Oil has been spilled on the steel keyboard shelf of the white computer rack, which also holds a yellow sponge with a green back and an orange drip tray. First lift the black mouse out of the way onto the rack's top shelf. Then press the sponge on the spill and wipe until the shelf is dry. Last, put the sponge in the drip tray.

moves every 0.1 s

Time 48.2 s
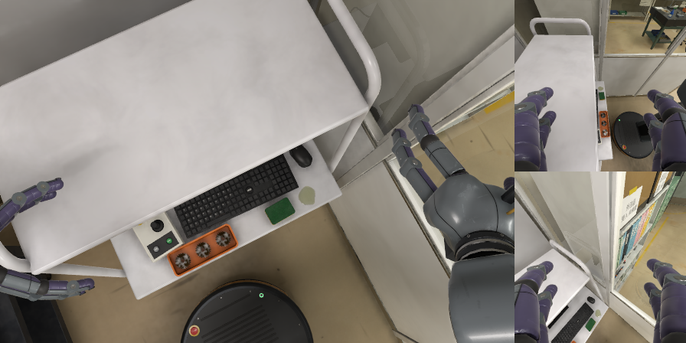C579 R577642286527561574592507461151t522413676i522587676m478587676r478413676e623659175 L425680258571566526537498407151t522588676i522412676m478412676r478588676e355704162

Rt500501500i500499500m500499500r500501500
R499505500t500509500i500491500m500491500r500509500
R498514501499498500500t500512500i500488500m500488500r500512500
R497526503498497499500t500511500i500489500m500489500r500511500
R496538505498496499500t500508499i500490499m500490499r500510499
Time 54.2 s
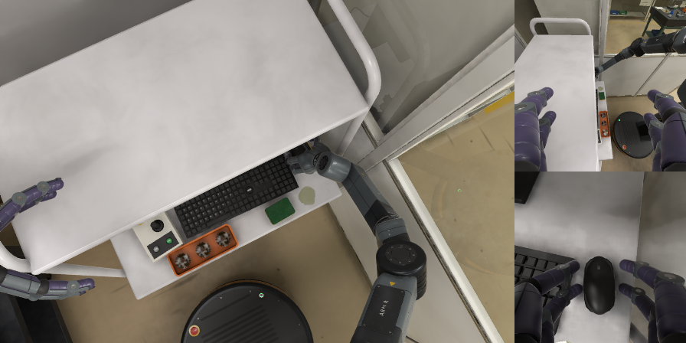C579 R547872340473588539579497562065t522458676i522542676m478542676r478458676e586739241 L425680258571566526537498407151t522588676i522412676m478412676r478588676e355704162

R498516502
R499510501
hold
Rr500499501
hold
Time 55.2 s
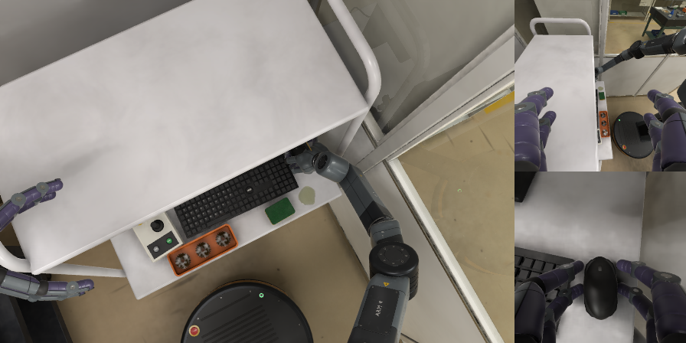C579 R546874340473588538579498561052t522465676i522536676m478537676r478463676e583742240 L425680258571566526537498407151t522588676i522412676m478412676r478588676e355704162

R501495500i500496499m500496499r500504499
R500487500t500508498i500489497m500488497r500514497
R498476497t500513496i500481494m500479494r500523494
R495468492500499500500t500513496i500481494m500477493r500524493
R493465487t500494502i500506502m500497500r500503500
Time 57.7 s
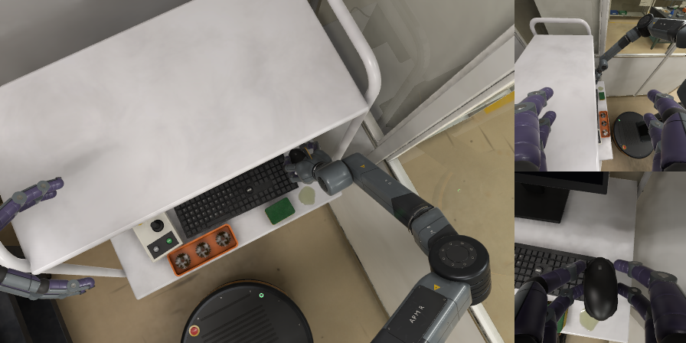C579 R543841326475588541581496558045t522468676i522532676m478535676r478465676e604709242 L425680258571566526537497407151t522588676i522412676m478412676r478588676e355704162

R503453473499504500500
R503452473499505500500m500484496
R503452473499505500500r500517496
R503452474499504500500m500483496
R502451475499504500500m500482495r500518495
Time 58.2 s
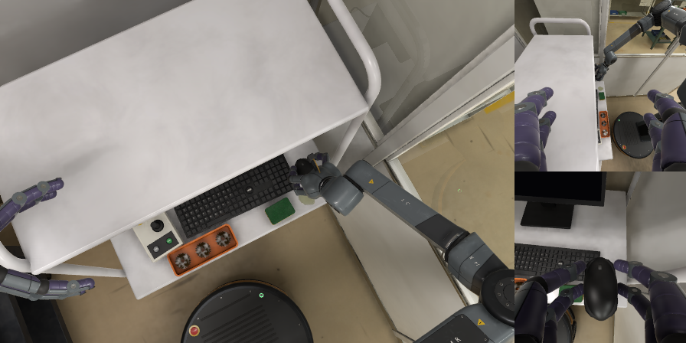C579 R545815312478588543586496551045t522468676i522532676m478535676r478465676e618693227 L425680258571566526537497407151t522588676i522412676m478412676r478588676e355704162

R501450477499505500500
R501450478499505500500r500519495
R501449480499504499500m500481495e512481467
R500447482499504499500e510485467
R499447484499504500500m500480495r500520495e508486468
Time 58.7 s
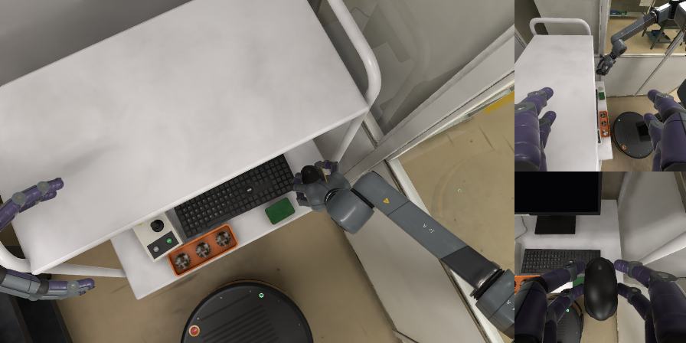C579 R546787301483588544590496543045t522468676i522532676m478534676r478465676e625682208 L425680258571566526537497407151t522588676i522412676m478412676r478588676e355704162

R498447486499504500500r500520494e507490469
R498447488499504500500r500521494
R497445490500505500500m500479495
R497445492500505500500m500479494r500521494
R496445494499504500500m500478494r500522494
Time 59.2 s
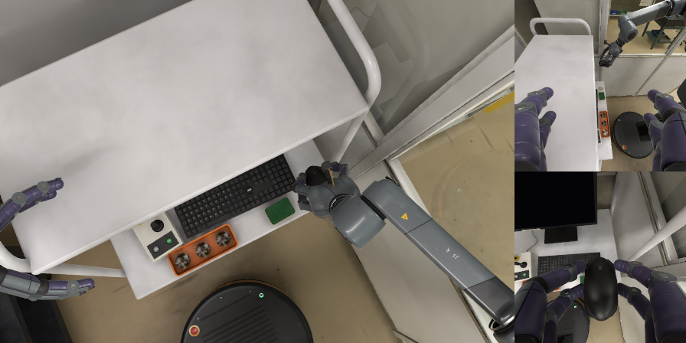C579 R545758295486588546594496535045t522468676i522532676m478535676r478466676e628677194 L425680258571566526537497407151t522588676i522412676m478412676r478588676e355704162

R495445496499504500500e501502492
R495445497499504500500e501507498
R495445498499504500500m500477494r500523494
R494445498500504500500r500523493
R491446502500504500500m500476494
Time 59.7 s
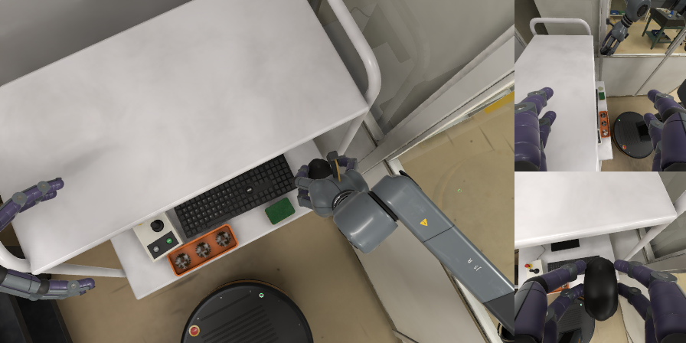C579 R542729294490588546596497528045t522468676i522532676m478534676r478466676e628678192 L425680258571566526537497407151t522588676i522412676m478412676r478588676e355704162

R486447509500504500500r500524493
R480455519499503500500m500475493
R474467531499502499500r500525493
R470480539500502499500
R468492543m500474493
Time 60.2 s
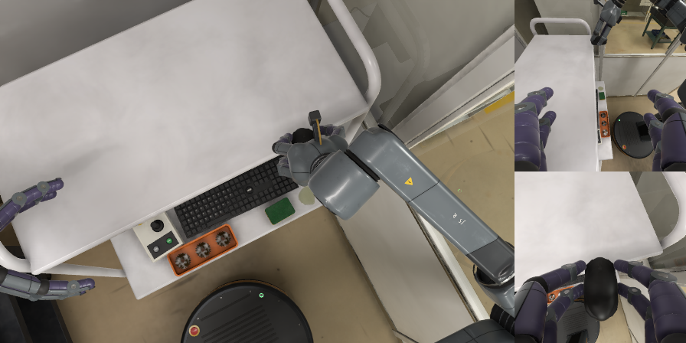C579 R530710308492588546597496523044t522468676i522532676m478534676r478466676e621683220 L425680258571566526537498407151t522588676i522412676m478412676r478588676e355704162

R468500544
R468503544r500526493
R469507542m500473492r500526492e468512542
R472512540501500500500r500527492e471509534
R479517532
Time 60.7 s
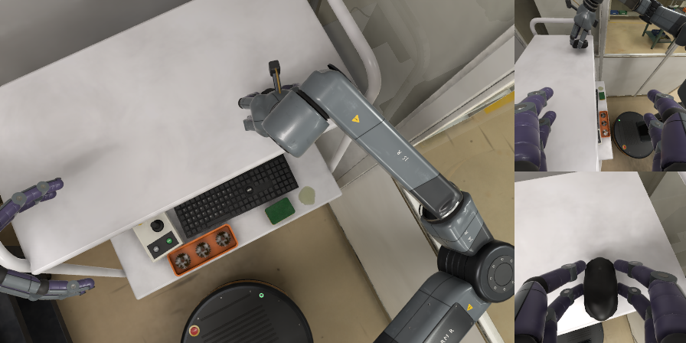C579 R514715331493589545597496522044t522468676i522532676m478534676r478466676e604691245 L425680258571566526537498407151t522588676i522412676m478412676r478588676e355703162

R487521521m500472492
R494520511r500528492
R499516503
R501510499
Rm500471491r500529491
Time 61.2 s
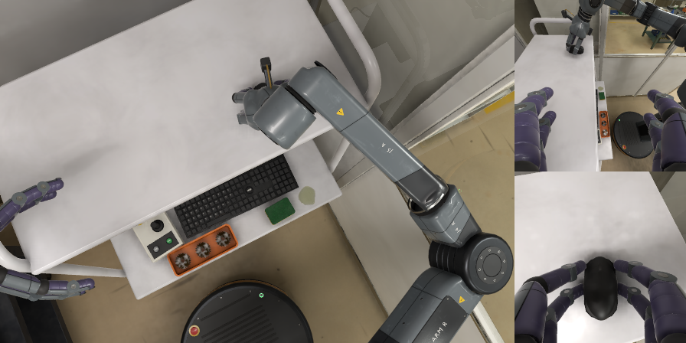C579 R511722335492588547597497522044t522468676i522532676m478534676r478466676e601693248 L425679258571566526537498407151t522588676i522412676m478412676r478588676e355704162

R500503499
hold
Rm500470491r500529491
Rt500491500i500509500m500478493r500521494
Rt500483500i500517500m500488495r500511496
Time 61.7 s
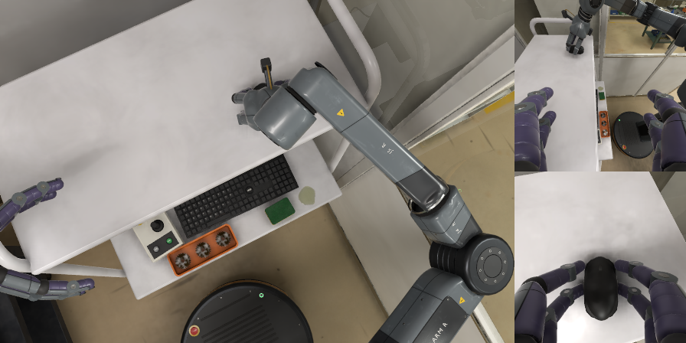C579 R511722335492588547597497522052t522464676i522535676m478534676r478466676e601693248 L425680258571566526537498407151t522588676i522412676m478412676r478588676e355704162

Rt500476500i500524500m500500498r500499499
Rt500475500i500526500m500512500r500487501
Rm500517501r500481502
Rm500520501r500476502
Rm500519500r500474500
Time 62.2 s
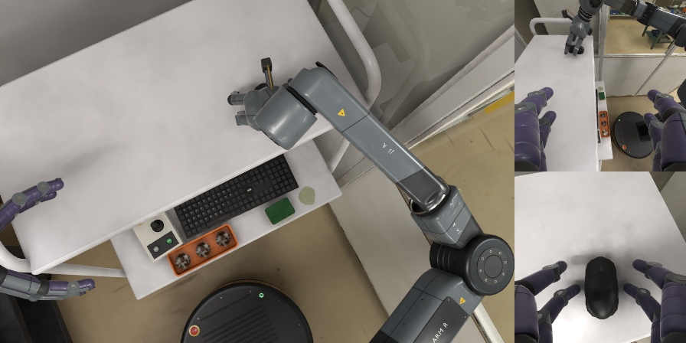C579 R512722335492588547597497522109t522436676i522564676m478553676r478452676e601693248 L425679258571566526537498407151t522588676i522412676m478412676r478588676e355704162

Rm500514500r500476499
Rr500479499
Rm500504500r500485499
Rr500490499
hold
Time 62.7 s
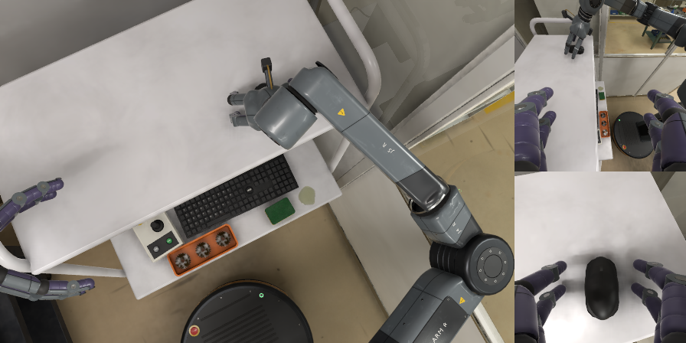C579 R511723335492588546597497522109t522436676i522564676m478564676r478428675e601693248 L425680258571566526537498407151t522588676i522412676m478412676r478588676e355704162

Rr500498500
Rr500500501
Rr500502501
Rr500503501
Rr500505501
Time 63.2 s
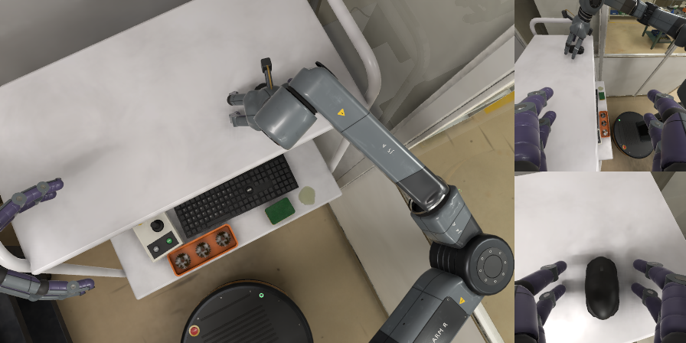C579 R511723335492588546597497522109t522436676i522564676m478564676r478429675e601693248 L425680258571566526537498407151t522588676i522412676m478412676r478588676e355704162

R501498498r500506501
R502491494r500507501
R504480486
R507470476
R512470466
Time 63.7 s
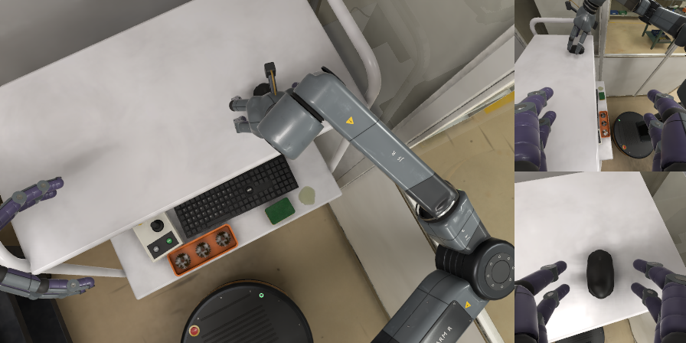C579 R513713328492588547597497523110t522436676i522564676m478564676r478435676e603691246 L425680259571566526537497407151t522588676i522412676m478412676r478588676e355704162

R518481458
R522490453
R524494451
R524498451
R524503451498499500500
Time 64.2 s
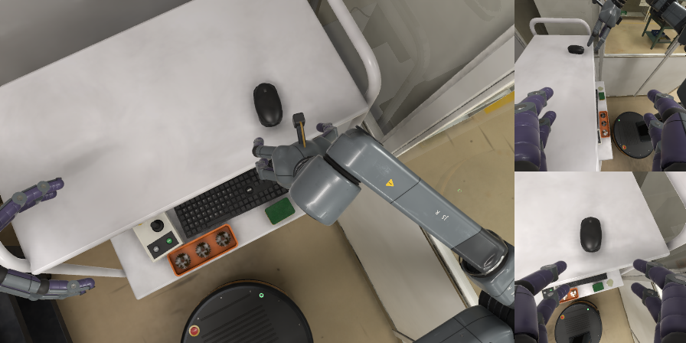C579 R526709302492588548597496523110t522436676i522564676m478564676r478435676e618685226 L425680258571566526537497407151t522588676i522412676m478412676r478588676e355704162

R522512454498498500500e524488444
R519524458498497500500e520492442
R515536467497497500500e515491446
R510545478497496500500e509492457
R505551487497495500500e505493470
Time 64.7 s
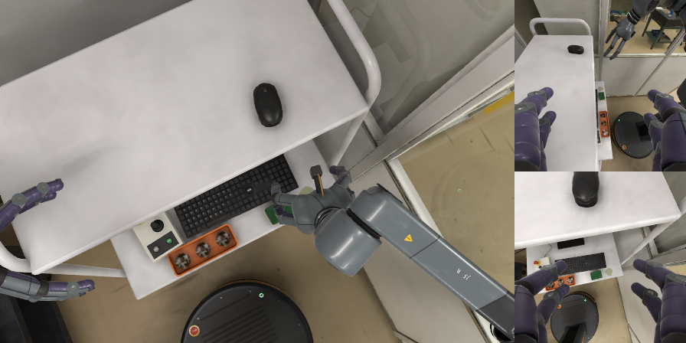C579 R533726284490589545596496529110t522435676i522564676m478564676r478435676e627679198 L425679258571566526537498407151t522588676i522412676m478412676r478588676e355704162

R502553495498495500500e502495483
R500554498498495500500e501496493
R500554498498495501500e499497499
R500553498498495501500
R500553498498495500500
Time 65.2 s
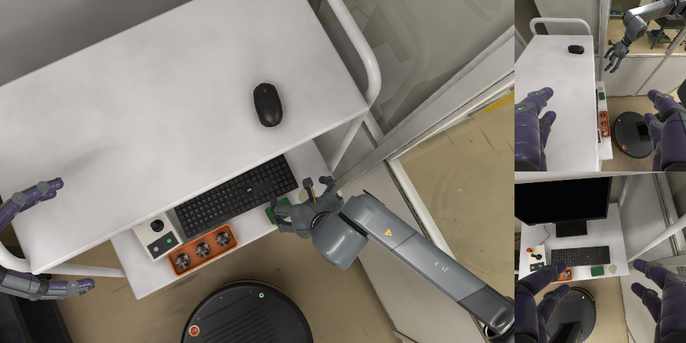C579 R533756283486591540593498538110t522435676i522564676m478564676r478435676e627677195 L425680258571566526537498407151t522588676i522412676m478412676r478588676e355704162

R500553499499495500500
R500553499499495500500
R499553499498496500500e497507521
R499554499499496500500e496512523
R499554499499496500500
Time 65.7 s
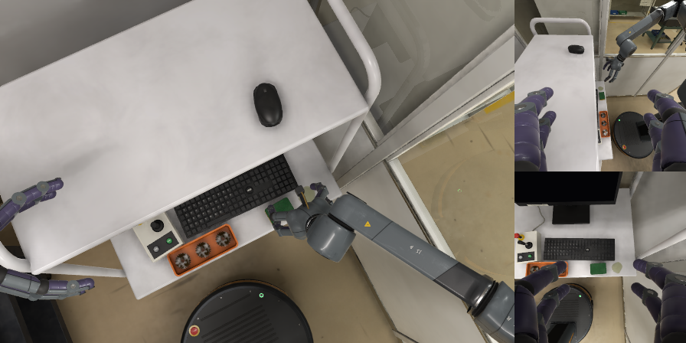C579 R533786282483592536589499545110t522435676i522564676m478564676r478435676e626679205 L425680258571566526537497407151t522588676i522412676m478412676r478588676e355704162

R499553498499497500500
R499553498499497500500
R499553498
R499553499500499500500
R498553499500499500500
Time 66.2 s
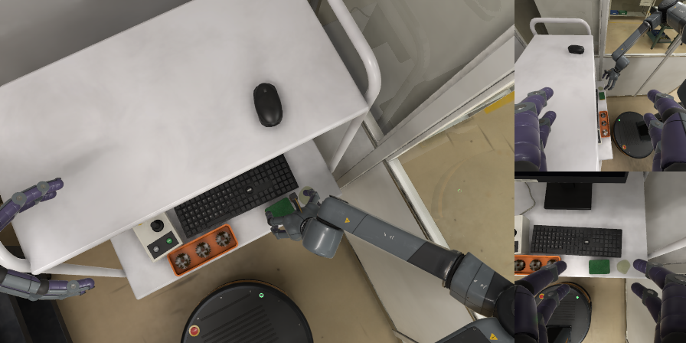C579 R532815281481592534587500549110t522435676i522564676m478564676r478435676e621688220 L425680258571566526537498407151t522588676i522412676m478412676r478588676e355704162

R498553499
R499553499
R498551499
R498549499
R498541499
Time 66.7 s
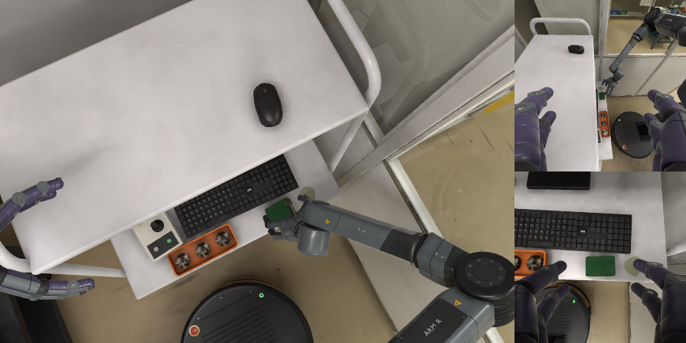C579 R531843281481592534587500549110t522435676i522564676m478564676r478435676e612702234 L425680258571566526537498407151t522588676i522412676m478412676r478588676e355704162

R499530499e487514514
R500518499
hold
R500501499
hold
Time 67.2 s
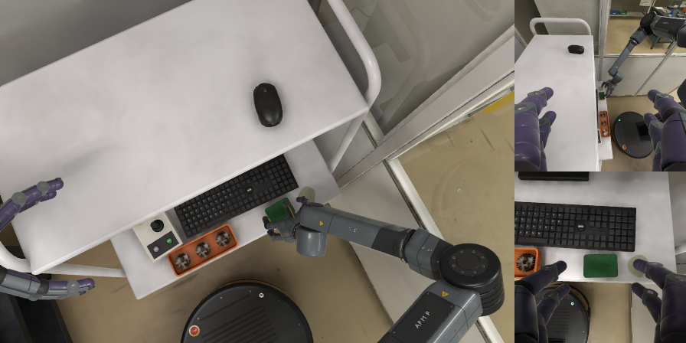C579 R531850281481592534587500549110t522435676i522564676m478564676r478435676e608707238 L425680258571566526537498407151t522588676i522412676m478412676r478588676e355704162

hold
R498509503499500500500
R497519506498500499500
R495529508498500499500
R495536509498500499500
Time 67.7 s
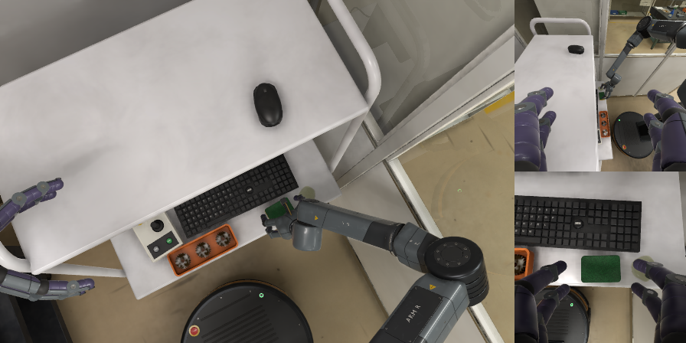C579 R529860283482593531587500549110t522435676i522564676m478564676r478435676e604712242 L425680258571566526537498407151t522588676i522412676m478412676r478588676e355704162

R496535508498500498500
R497530506
R498525503
R499520501500500500500
R500511501
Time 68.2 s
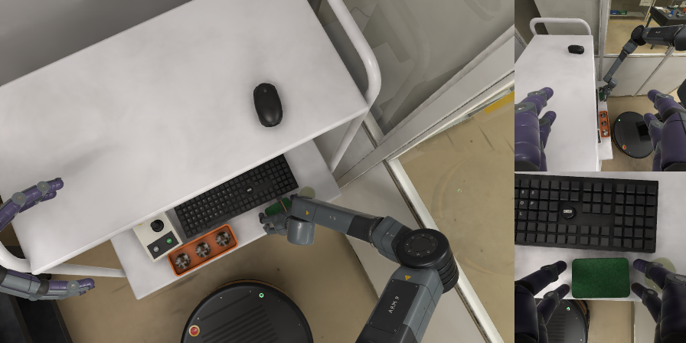C579 R528874286483594530587500549110t522435676i522564676m478564676r478435676e594722246 L425680258571566526537498407151t522588676i522412676m478412676r478588676e355704162

hold
hold
hold
Rt500507500i500493500m500492500r500507500
Rt500511500i500489500m500488500r500511500
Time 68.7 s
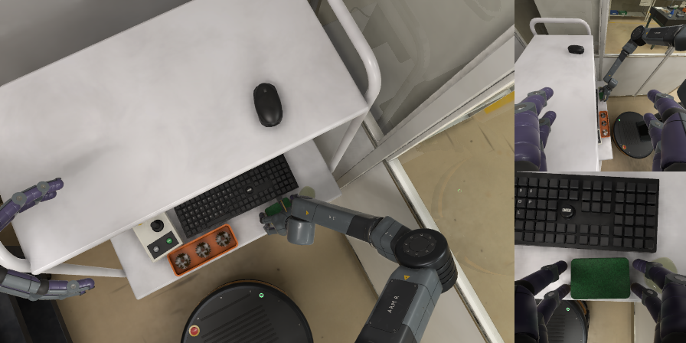C579 R528874286483594530587500549103t522439676i522561676m478561676r478439676e593723246 L425680258571566526537497407151t522588676i522412676m478412676r478588676e355704162

Ri500489500m500488500r500511500
Rt500507500i500496500m500495500r500504500
Rt500504500i500496500m500496500r500504500
Rt500504500i500496500r500504500
Rt500499500
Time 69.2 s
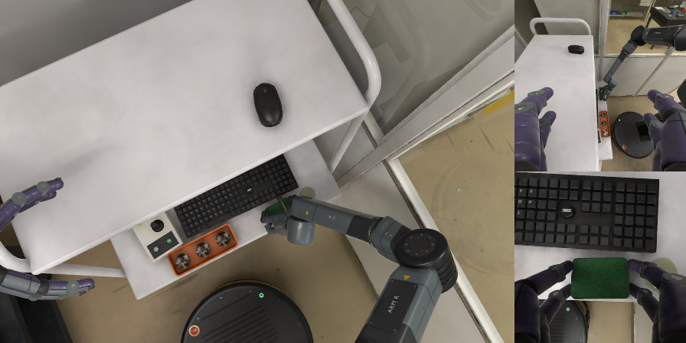C579 R528874286483594530587500549086t522448676i522553676m478553676r478446676e593723246 L425680258571566526537497407151t522588676i522412676m478412676r478588676e355704162

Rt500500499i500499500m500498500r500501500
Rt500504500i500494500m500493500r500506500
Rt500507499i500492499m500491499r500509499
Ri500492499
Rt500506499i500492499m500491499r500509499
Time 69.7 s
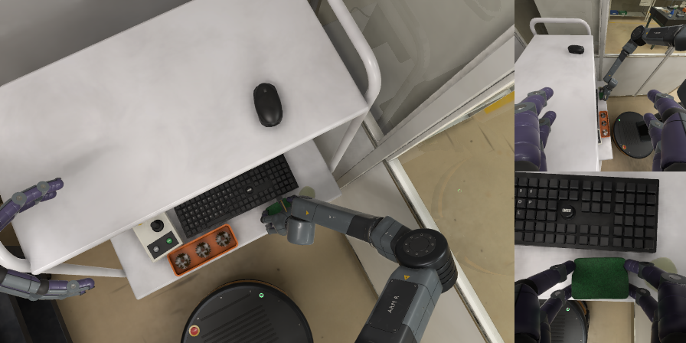C579 R528874286483594530587500549079t522451675i522549676m478549675r478450676e593723246 L425680258571566526537497407151t522588676i522412676m478412676r478588676e355704162

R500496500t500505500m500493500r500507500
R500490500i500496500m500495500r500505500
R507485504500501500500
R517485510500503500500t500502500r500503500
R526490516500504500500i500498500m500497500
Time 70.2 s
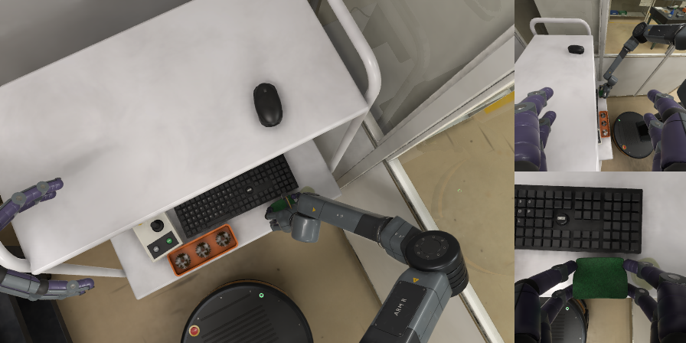C579 R533868289485594531589499546075t522453676i522547676m478547676r478452676e597719245 L425680258571566526537497407151t522588676i522412676m478412676r478588676e355704162

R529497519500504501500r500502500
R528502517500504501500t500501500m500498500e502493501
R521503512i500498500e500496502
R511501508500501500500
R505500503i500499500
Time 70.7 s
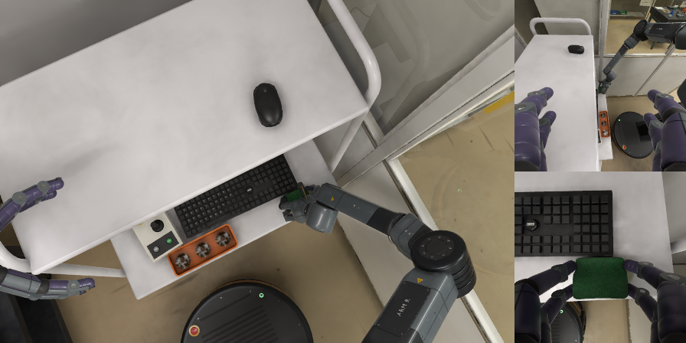C579 R544869296485594531591500542076t522452676i522548676m478548676r478451676e599715245 L425680258571566526537497407151t522588676i522412676m478412676r478588676e355704162

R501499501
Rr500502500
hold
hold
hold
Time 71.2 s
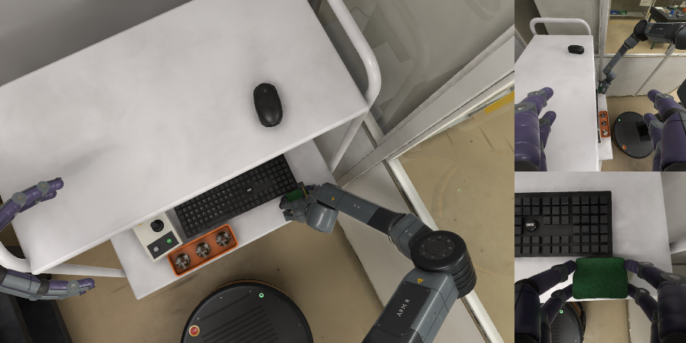C579 R544869296485594531591500542077t522452676i522548676m478548676r478450676e599715245 L425680258571566526537497407151t522588676i522412676m478412676r478588676e355704162

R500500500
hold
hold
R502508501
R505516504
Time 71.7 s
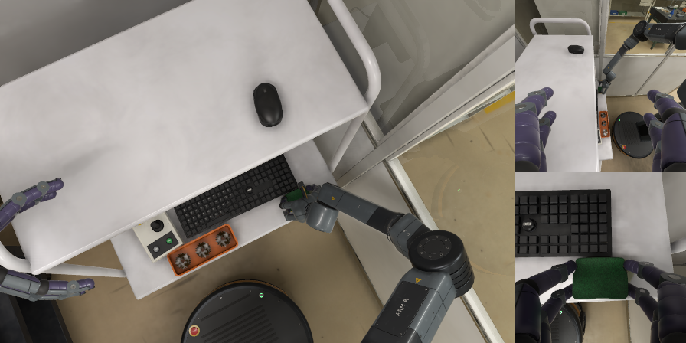C579 R545871296485594531591500542077t522452676i522548676m478548676r478450676e598716245 L425680258571566526537498407151t522588676i522412676m478412676r478588676e355704162

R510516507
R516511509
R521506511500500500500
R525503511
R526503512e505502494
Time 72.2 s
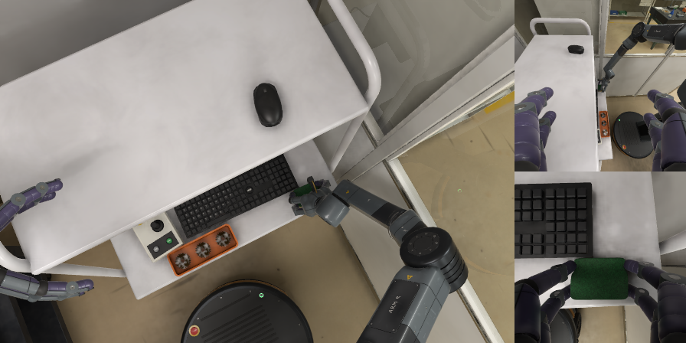C579 R554875302485594531591500542078t522452676i522548676m478547676r478448676e595718247 L425680258571566526537498407151t522588676i522412676m478412676r478588676e355704162

R525503512e511508486
R526502507e514508483
R525502499
R518502490
R507502481
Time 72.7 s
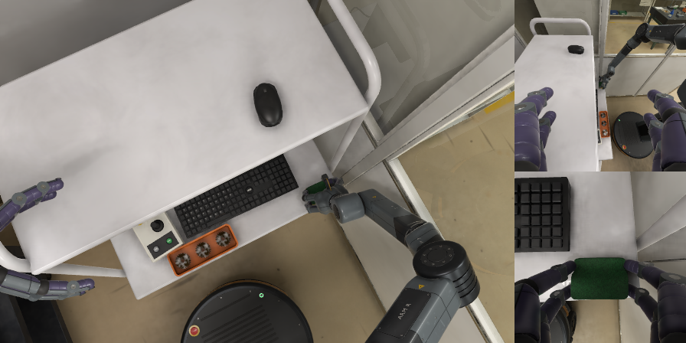C579 R565875302486594531591500542078t522452676i522549676m478548676r478449676e602719240 L425680258571566526537498407151t522588676i522412676m478412676r478588676e355704162

R496503479
R488503484
R484503488
R482503490
R478503488
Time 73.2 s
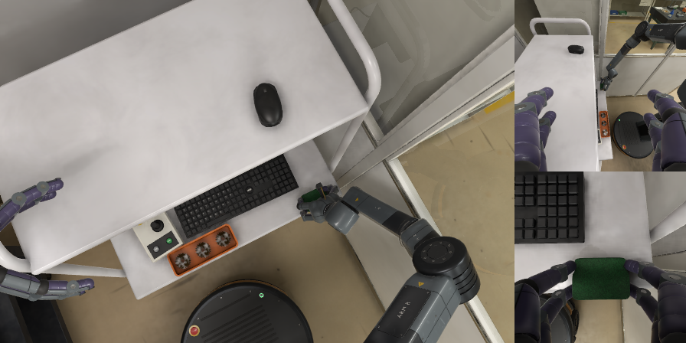C579 R559875295486594531591500542078t522452676i522549676m478550676r478452675e601717242 L425680258571566526537497407151t522588676i522412676m478412676r478588676e355704162

R474503485
R472502485
R471502485
R471498487
R470492487
